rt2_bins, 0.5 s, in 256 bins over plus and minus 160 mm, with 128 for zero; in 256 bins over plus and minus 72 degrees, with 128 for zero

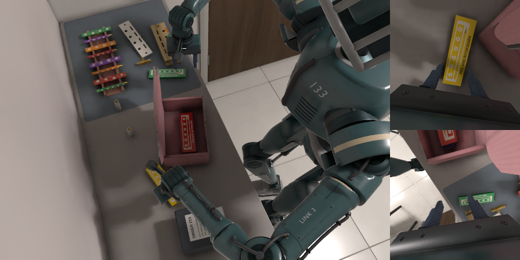R 421 -290 140, -1 0 -100, 100 0 -1, 57. L 500 138 35, 13 -20 -97, -85 -53 0, 58. Base. Camera 427 488 1023, -2 -50 -87, -100 8 -3

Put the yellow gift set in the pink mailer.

0 128 128 128 128 128 128 122 128 128 115 128 128 128 130 128 128 128
